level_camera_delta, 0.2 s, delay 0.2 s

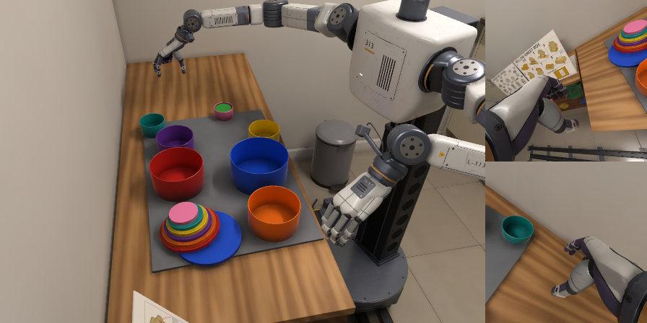R -298 757 1468, 0 100 -1, -98 0 -18, 84, tips 15 -3 124, 24 96 126, 7 96 126, -10 40 66, -22 40 59. L 212 662 569, 0 100 0, 89 0 46, 62, tips 15 -8 124, 21 -85 126, 4 -85 125, -12 -87 121, -27 -88 109. Base. Camera 935, -1 64 77, 100 1 0

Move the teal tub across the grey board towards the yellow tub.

R468527412501500501511t500495500i500505500m500506500r500500500l500500499 L500500500500500500501t500500500i500500500m500500500r500500500l500500500 B500500500
